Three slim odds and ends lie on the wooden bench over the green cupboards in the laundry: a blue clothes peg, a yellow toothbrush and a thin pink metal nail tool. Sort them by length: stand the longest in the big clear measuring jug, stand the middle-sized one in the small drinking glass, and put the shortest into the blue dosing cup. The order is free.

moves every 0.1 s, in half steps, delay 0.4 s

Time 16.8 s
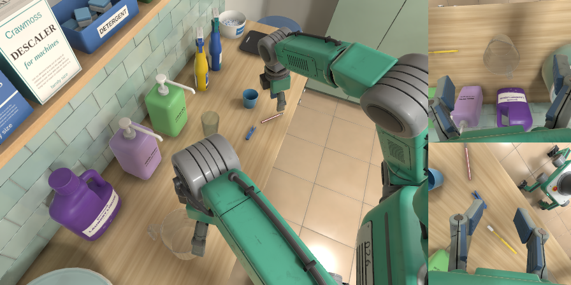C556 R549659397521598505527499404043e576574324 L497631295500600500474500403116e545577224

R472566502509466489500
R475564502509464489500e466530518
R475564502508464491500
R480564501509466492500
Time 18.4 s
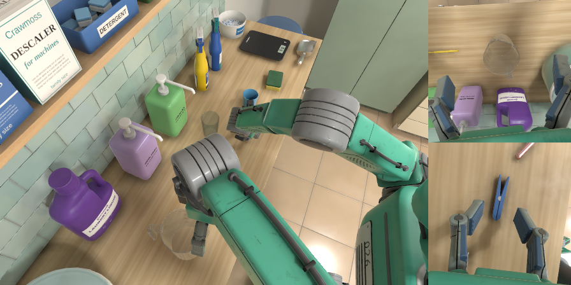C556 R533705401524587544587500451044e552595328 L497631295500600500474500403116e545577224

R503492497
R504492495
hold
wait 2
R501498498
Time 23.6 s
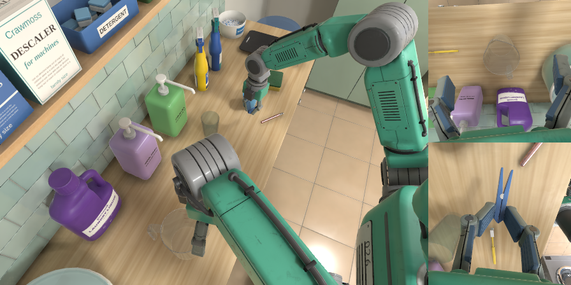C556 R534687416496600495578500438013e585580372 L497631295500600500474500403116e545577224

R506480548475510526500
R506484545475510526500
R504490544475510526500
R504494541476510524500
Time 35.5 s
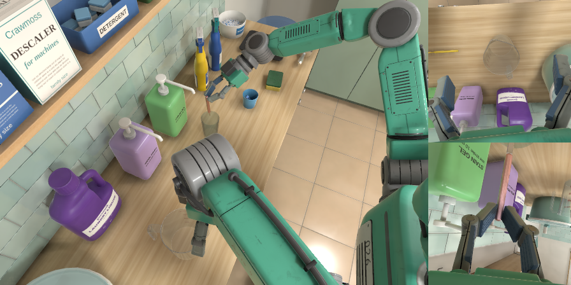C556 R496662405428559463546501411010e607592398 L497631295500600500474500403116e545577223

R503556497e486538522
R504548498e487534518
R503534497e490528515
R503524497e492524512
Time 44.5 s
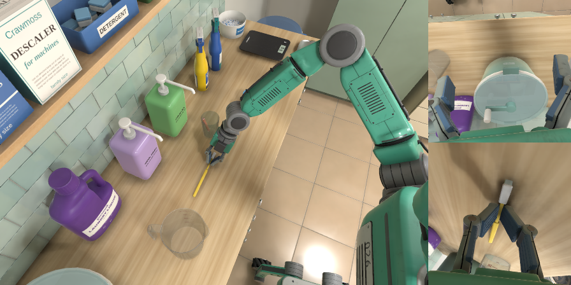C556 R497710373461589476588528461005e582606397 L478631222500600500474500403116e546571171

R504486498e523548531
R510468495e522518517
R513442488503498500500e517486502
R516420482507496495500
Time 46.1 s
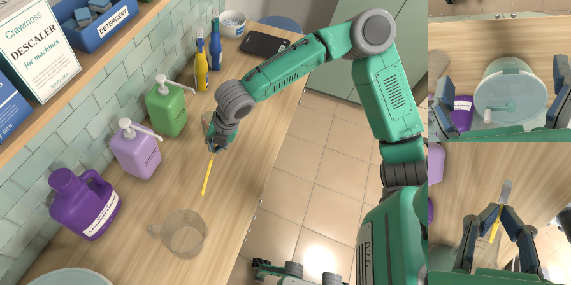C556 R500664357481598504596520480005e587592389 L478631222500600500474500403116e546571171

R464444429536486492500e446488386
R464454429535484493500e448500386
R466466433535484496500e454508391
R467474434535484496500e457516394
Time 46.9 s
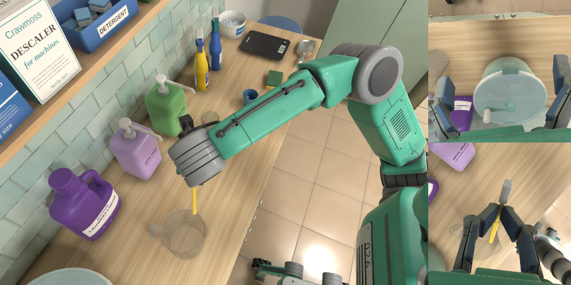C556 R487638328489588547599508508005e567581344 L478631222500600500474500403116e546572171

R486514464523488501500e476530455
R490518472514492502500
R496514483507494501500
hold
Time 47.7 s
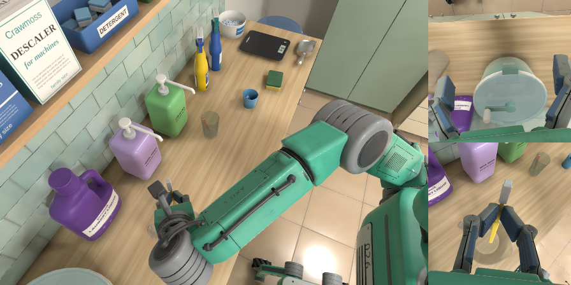C556 R477640309479565573596500527005e558590317 L478631222500600500474500403116e546571171

hold
R505496504
hold
hold
R503498503
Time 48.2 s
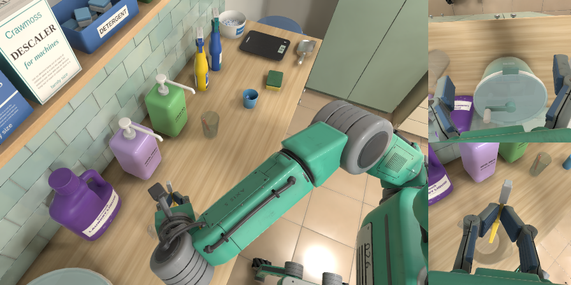C556 R477641309479565573596500528005e558590317 L478631222500600500474500403116e546571171

hold
R503500503
R503512503
R504530501
R504550501
R503562500
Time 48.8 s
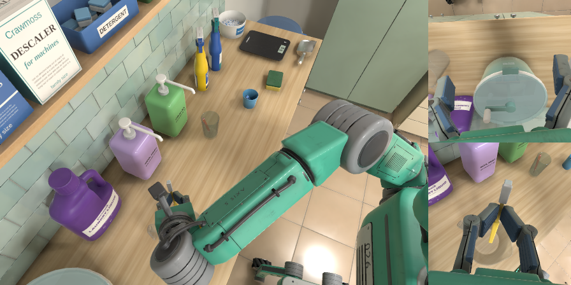C556 R477641309479565573596500528005e558589318 L478631222500600500474500403116e546571171

R504570501e476528500
R504574501e473532500
R504576501e470536503
R503574500e464546511
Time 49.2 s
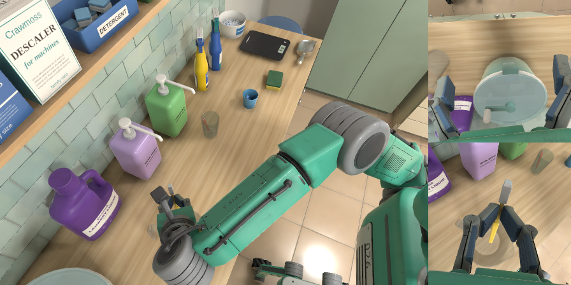C556 R477647309479565573596500528005e557591317 L478631222500600500474500403116e546571171

R504568498e467544511
R503556500e475536502
R503542500e483526495
R504530501e487522497
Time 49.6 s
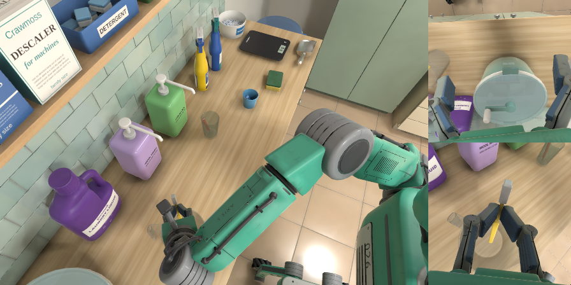C556 R477662309479565573596500528005e552596318 L478631222500600500474500403116e546571171

R504520501e487520502
R504512501500500500510e488520505
R502504501499500502509
hold
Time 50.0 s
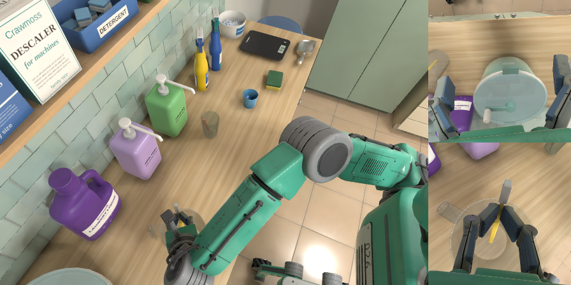C556 R477675309479565573596500528005e547602319 L478631222500600500474500403116e546571171

hold
R504496501
hold
hold
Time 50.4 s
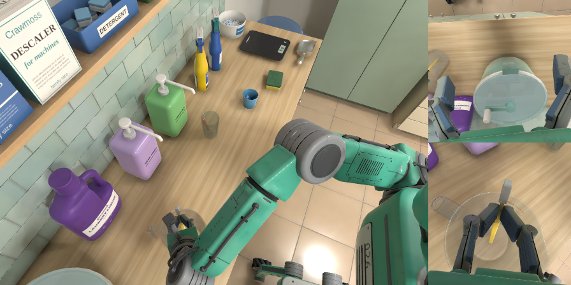C556 R477679309479565573596500528005e546605320 L478631222500600500474500403116e546571171

hold
hold
R508478488
R511456472
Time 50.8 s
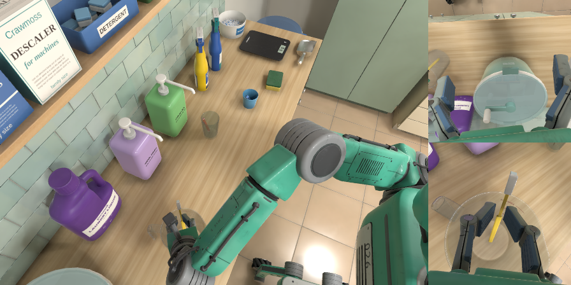C556 R477679309479565573596500528015e546605320 L478631222500600500474500403116e546571171

R516434458
R518422449500500500525e508490478
R519414445e499502492
R519412448e497506492
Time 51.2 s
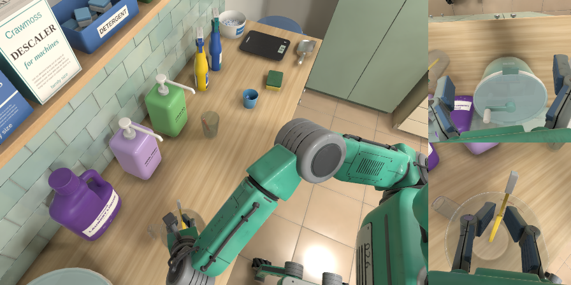C556 R477678308479565573596500528015e546604320 L478631222500600500474500403116e546571171

R517414454e495510488
R516418461e493514486
R512434474e491516489
R509452484e491516489
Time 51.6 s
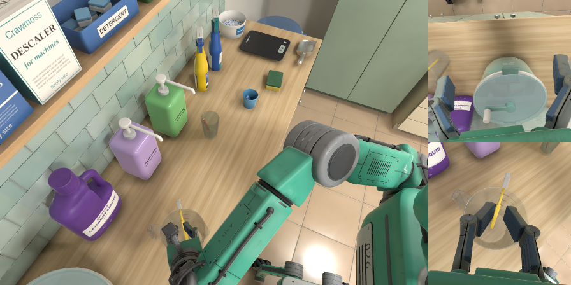C556 R480663297478565573596500528015e549601316 L478631222500600500474500403116e546571171

R505474494e492512491
hold
hold
hold
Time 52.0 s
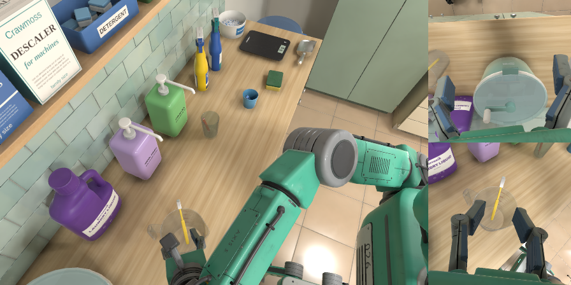C556 R483647289478566572596500528040e549602315 L478631222500600500474500403116e546572171

hold
hold
hold
hold
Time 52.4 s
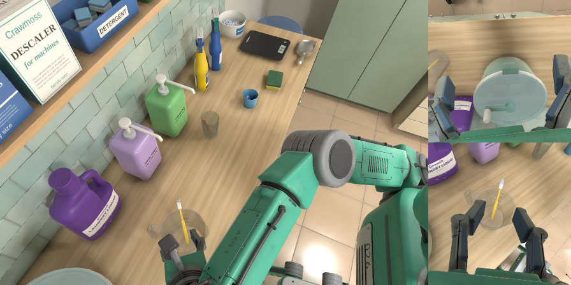C556 R483644287479565573596500528040e548602315 L478631222500600500474500403116e546571171

hold
hold
hold
hold
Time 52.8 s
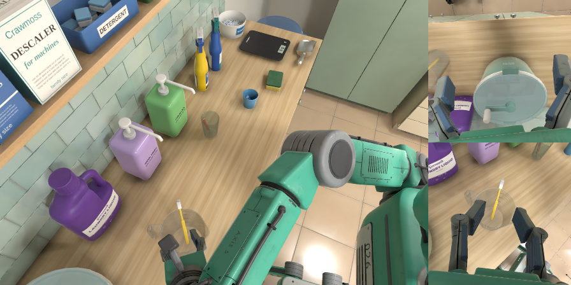C556 R483644288479565573596500528040e548602315 L478631222500600500474500403116e546571171

hold
hold
hold
hold
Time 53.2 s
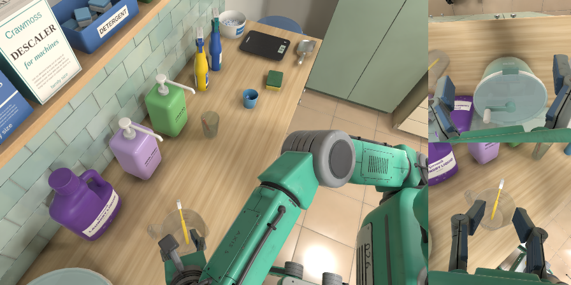C556 R483644288479565573596500528040e548602315 L478631222500600500474500403116e546571171

done
